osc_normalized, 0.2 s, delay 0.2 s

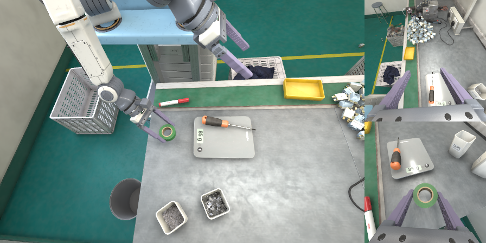R 703 131 62, 20 61 -76, 95 -31 0, 61. L 607 364 334, -4 66 -75, 100 7 1, 80. Camera 946 307 669, -42 -18 -89, -15 98 -13

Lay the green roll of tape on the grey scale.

[0.042, 0.283, 0.022, -0.005, 0.000, 0.072, -0.27, 0.000, 0.000, 0.000, 0.000, 0.000, 0.000, -0.99]
